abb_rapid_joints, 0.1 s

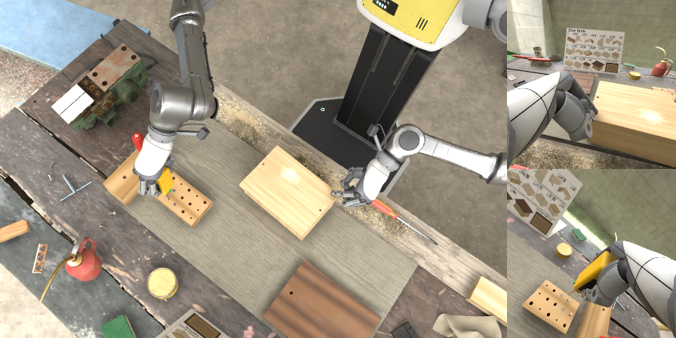R joints 62 48 -62 85 48 -61 50, 798 -235 1023, 0 -1 -100, 100 9 0, 35, tips 14 25 134, 25 77 135, 7 77 135, -11 46 60. L joints 21 49 -68 128 -18 -68 128, 519 120 932, 35 -53 -77, -89 -44 -10, 0, tips 22 -48 87, 19 -51 134, 6 -47 81, -11 -43 72. Torso joints 815. Base. Camera 999 183 2055, -33 -23 -92, -61 79 2
T_ROB_R: MoveAbsJ [62.0,47.6,-62.0,85.2,48.5,-61.4,50.1], vmax, fine, tool0;
T_ROB_R: g_MoveTo 35.4;
T_ROB_R: Set_thumb [14.4,25.1,133.6];
T_ROB_R: Set_index [25.2,76.7,135.1];
T_ROB_R: Set_middle [6.7,76.9,134.9];
T_ROB_R: Set_ring [-11.3,46.5,60.4];
T_ROB_L: MoveAbsJ [21.5,49.4,-67.6,128.1,-17.8,-68.2,127.8], vmax, fine, tool0;
T_ROB_L: g_MoveTo 0.0;
T_ROB_L: Set_thumb [22.5,-47.6,86.6];
T_ROB_L: Set_index [18.6,-51.2,134.3];
T_ROB_L: Set_middle [6.3,-46.6,80.5];
T_ROB_L: Set_ring [-10.9,-43.2,71.8];
Set_torso [815.1];
Set_base [0.0,0.0,0.0];

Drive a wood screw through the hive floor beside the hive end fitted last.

T_ROB_R: MoveAbsJ [61.4,46.5,-62.3,84.9,47.3,-61.1,50.9], vmax, fine, tool0;
T_ROB_R: g_MoveTo 20.5;
T_ROB_R: Set_thumb [18.3,66.7,116.7];
T_ROB_R: Set_index [22.9,54.5,128.2];
T_ROB_R: Set_middle [5.9,55.9,126.8];
T_ROB_R: Set_ring [-11.3,46.2,60.4];
T_ROB_L: MoveAbsJ [21.3,49.0,-68.0,127.0,-17.5,-67.9,127.8], vmax, fine, tool0;
T_ROB_L: Set_thumb [22.8,-47.6,86.7];
T_ROB_L: Set_index [15.8,-61.3,137.0];
T_ROB_L: Set_middle [6.2,-46.6,80.5];
T_ROB_L: Set_ring [-10.9,-43.2,71.7];
